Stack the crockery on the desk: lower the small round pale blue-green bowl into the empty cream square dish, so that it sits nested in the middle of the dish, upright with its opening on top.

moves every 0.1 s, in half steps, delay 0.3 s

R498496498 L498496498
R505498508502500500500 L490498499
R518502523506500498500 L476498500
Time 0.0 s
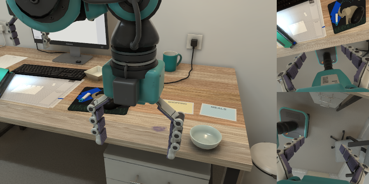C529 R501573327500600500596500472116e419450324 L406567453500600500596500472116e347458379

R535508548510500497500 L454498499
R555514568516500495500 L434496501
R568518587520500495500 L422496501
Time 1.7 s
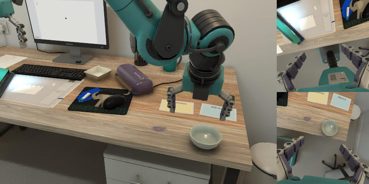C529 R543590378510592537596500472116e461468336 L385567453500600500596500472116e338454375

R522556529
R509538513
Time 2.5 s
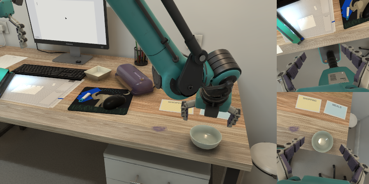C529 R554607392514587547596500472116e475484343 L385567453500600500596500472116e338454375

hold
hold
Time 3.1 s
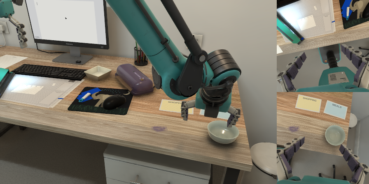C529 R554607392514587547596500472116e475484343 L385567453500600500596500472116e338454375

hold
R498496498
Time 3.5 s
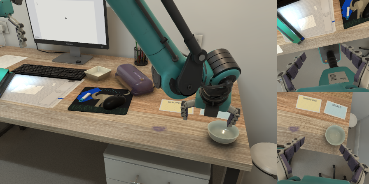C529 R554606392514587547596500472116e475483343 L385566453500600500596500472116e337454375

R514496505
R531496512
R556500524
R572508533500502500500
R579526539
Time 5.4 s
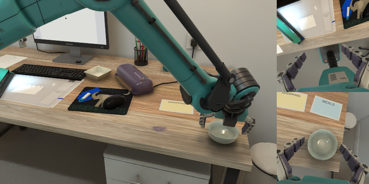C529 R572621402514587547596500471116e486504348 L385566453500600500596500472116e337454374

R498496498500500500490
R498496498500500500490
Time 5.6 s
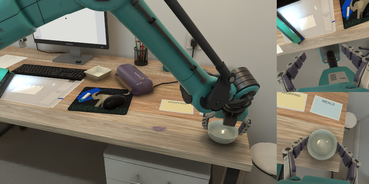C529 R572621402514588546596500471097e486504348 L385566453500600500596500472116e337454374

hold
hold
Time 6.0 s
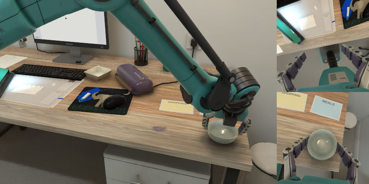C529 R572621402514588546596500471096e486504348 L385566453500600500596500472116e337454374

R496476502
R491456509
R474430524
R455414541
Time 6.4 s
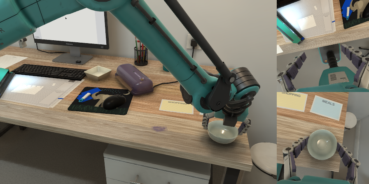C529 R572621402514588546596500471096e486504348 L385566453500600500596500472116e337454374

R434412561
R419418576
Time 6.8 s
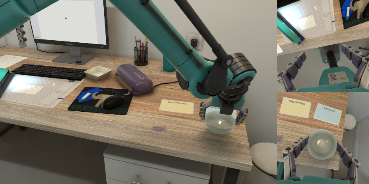C529 R568612406514588546596500471096e482498349 L385566453500600500596500472116e337454374

R400452597
R398458597
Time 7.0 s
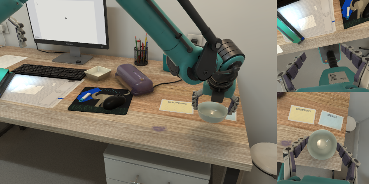C529 R562606412514588546596500471096e478491351 L385566453500600500596500472116e337454374

R397462599
R395468600
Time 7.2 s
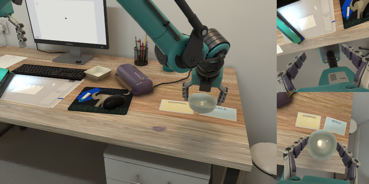C529 R555602419514588546596500471096e473486354 L385566453500600500596500472116e337454374

R395472602
R395476602
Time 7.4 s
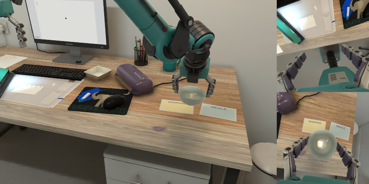C529 R547599427514588546596500471096e469483357 L385566453500600500596500472116e337454374

R395478602
R395480602
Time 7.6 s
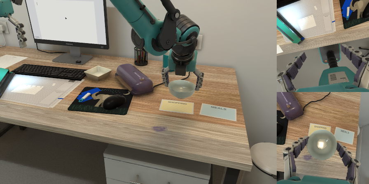C529 R539596435514588546596500471096e464480360 L385566453500600500596500472116e337454374

R393484602
R393486602
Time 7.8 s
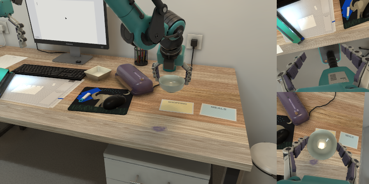C529 R531595443514588546596500471096e460478363 L385566453500600500596500472116e337454374

R393488602
R393490602
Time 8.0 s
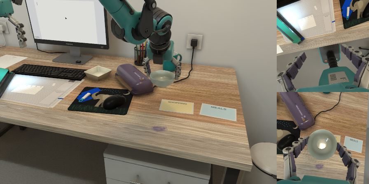C529 R523594451514588546596500471096e456477366 L385566453500600500596500472116e337454374

R395492602502498498500
R395494602
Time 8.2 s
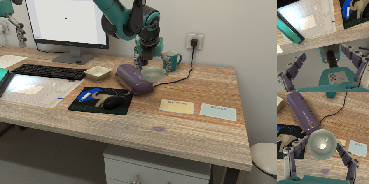C529 R515593460514588546596500471096e452477370 L385566453500600500596500472116e337454374

R395496602
R393498602
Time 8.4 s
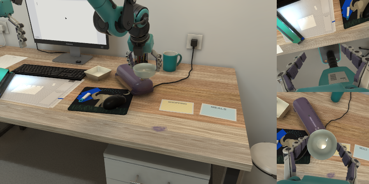C529 R507593468514588546596500471096e448477373 L385566453500600500596500472116e337454374

R393500602
R393502602
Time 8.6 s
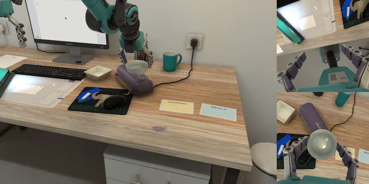C529 R499593476514588546596499472096e445477377 L385566453500600500596500472116e337454374

R395504602
R395506600
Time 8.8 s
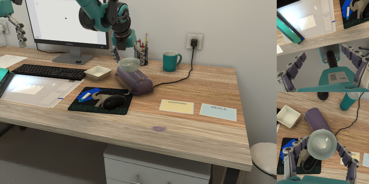C529 R491593484514588546596499472096e441479381 L385566453500600500596500472116e337454374

R395510600
R395512600
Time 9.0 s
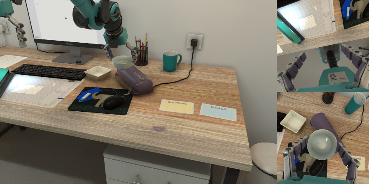C529 R483594492514588546596499472096e438481384 L385566453500600500596500472116e337454374

R395518600
R398522597
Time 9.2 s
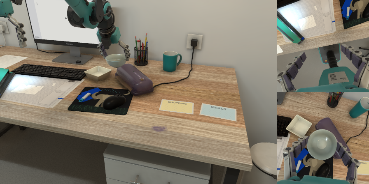C529 R475594500514588546596499472096e435484388 L385566453500600500596500472116e337454374

R406530589
R419532576
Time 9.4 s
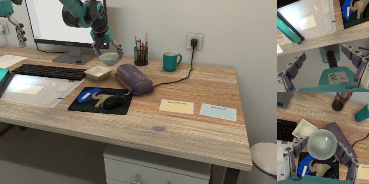C529 R467596508514588546596499472096e431487393 L385566453500600500596500472116e337454374

R442534554
R462530533
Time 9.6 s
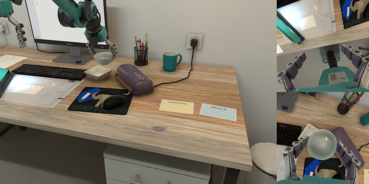C529 R460598516514588546596499472096e428492397 L385566453500600500596500472116e337454374

R481520515
hold
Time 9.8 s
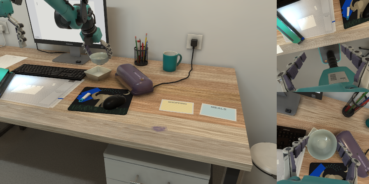C529 R453601523514588546596499472096e425498401 L385566454500600500596500472116e337454374

hold
hold
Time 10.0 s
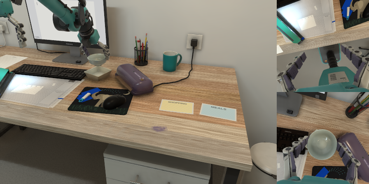C529 R451604525514587546596499472096e423502403 L385566454500600500596500472116e337454374

hold
hold
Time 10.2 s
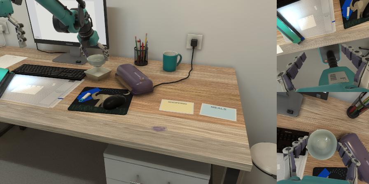C529 R450605526514587547596499472096e423503404 L385566453500600500596500472116e337454374

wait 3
R500496498
hold
hold
R502514500
R502532502
R502552502
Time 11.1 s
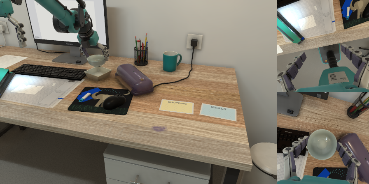C529 R450605526514587547596499472096e423503404 L385566453500600500596500472116e337454374

R500560500 L500498498
R498558498
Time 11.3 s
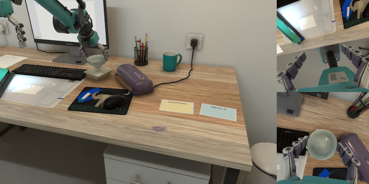C529 R450606526514587547596499472096e423504404 L385566453500600500596500472116e337454374

R498550498
R498536498
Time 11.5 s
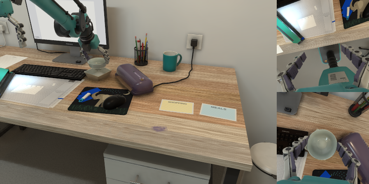C529 R451610526514587547596499472096e423506405 L385566453500600500596500472116e337454374

R500524498
hold
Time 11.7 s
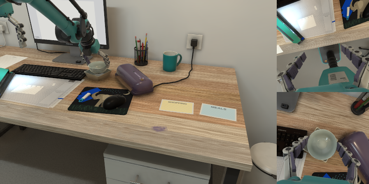C529 R450615526514587547596499472096e424510406 L385566453500600500596500472116e337454374

hold
hold
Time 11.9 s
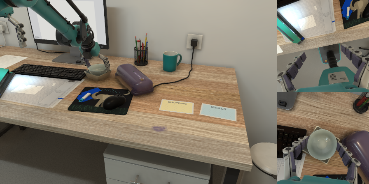C529 R450619526514587547596499472096e424513407 L385566453500600500596500472116e337454374

hold
R500498498500500500514
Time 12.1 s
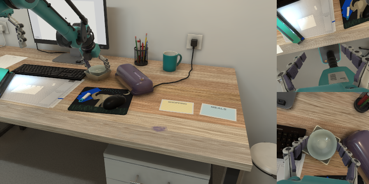C529 R450620526514587547596499472096e424514407 L385566453500600500596500472116e337454374

hold
hold
hold
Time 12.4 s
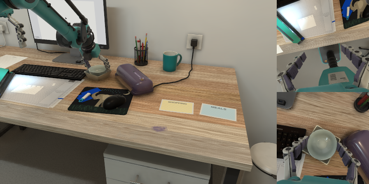C529 R450620526514587547596500472096e424514407 L385566453500600500596500472116e337454374

R498486498
R498468498
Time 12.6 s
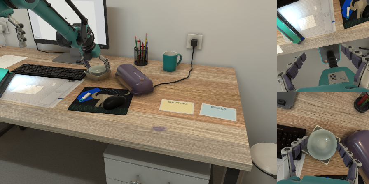C529 R450620526514587547596500472107e424514407 L385566453500600500596500472116e337454374

R498440494
R495412486
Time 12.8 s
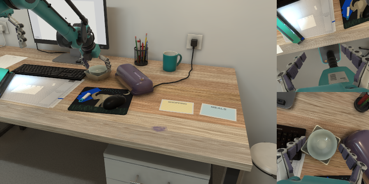C529 R451620526514587547596500472111e424514407 L385566453500600500596500472116e337454374

R492394476500500500506
R490388469
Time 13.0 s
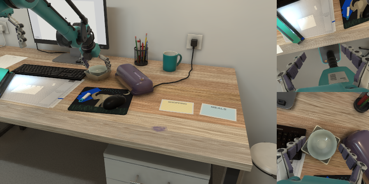C529 R450619526514587547596500472111e424513407 L385566453500600500596500472116e337454374

R490396467
R490414469
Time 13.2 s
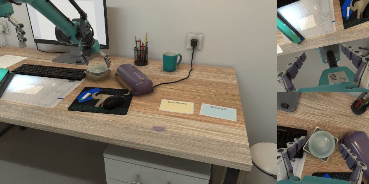C529 R450613526514587547596500472111e424509406 L385566453500600500596500472116e337454374

R492438474
hold
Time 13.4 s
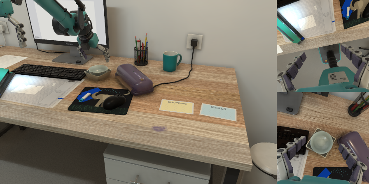C529 R450605524514587547596500472115e423501403 L385566453500600500596500472116e337454374

hold
R500492496
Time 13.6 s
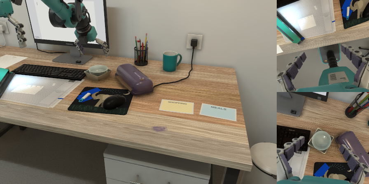C529 R449597521514587547596500472116e422495400 L385566453500600500596500472116e337454374

hold
hold
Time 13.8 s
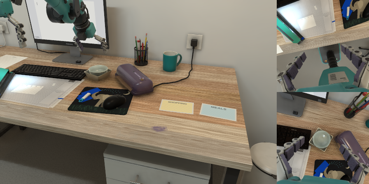C529 R448594520514587547596500472116e422492398 L385566453500600500596500472116e337454374

hold
hold
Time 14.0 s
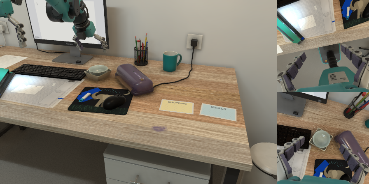C529 R448593519514587547596500472116e422491398 L385566453500600500596500472116e337454374

hold
hold
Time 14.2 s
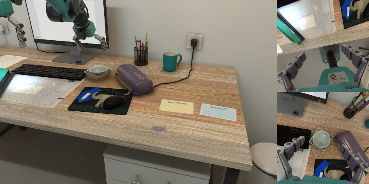C529 R448593519514587547596500472116e422491398 L385566453500600500596500472116e337454374

hold
hold
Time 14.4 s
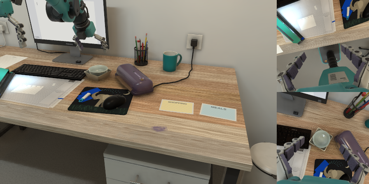C529 R448593519514587547596500472116e422491398 L385566453500600500596500472116e337454374

hold
hold
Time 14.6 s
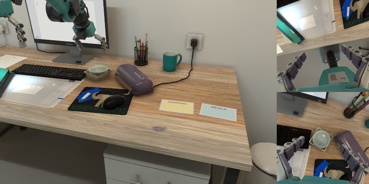C529 R448593519514587547596500472116e422491398 L385566453500600500596500472116e337454374

done
